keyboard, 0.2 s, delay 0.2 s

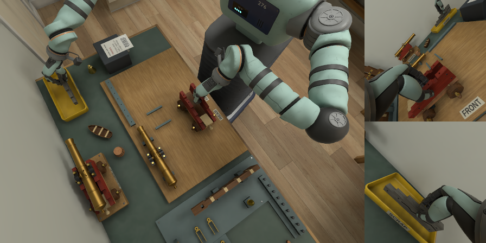R -439 696 396, 0 100 -4, -84 -2 -54, 8, tips 13 28 105, 19 48 106, 3 49 105. L 93 660 317, 0 100 1, 84 0 55, 8, tips 13 -28 105, 18 -48 105, 3 -49 105. Base. Camera 770, 4 95 32, 100 -4 0

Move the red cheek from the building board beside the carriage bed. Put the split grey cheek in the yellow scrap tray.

R> f9 x8 L> f4 x8
